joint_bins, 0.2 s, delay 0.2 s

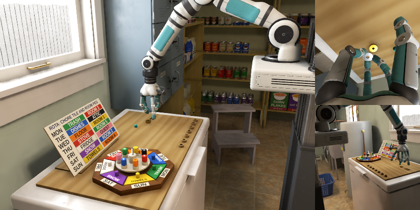R joints 4 57 88 0 35 -15, 644 -40 76, 0 0 -100, 98 19 0, 22, tips 0 -17 146, 91 -30 144, 12 16 146, -12 16 146, -90 -29 145. Torso joints 861. Base. Camera 162 1226 568, 31 -89 -32, -94 -33 -1

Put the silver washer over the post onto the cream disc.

113 122 134 129 129 84 13 128 128 128 128 128 128 128 128 128 128 128 128 128 128 128 128 128 128 128
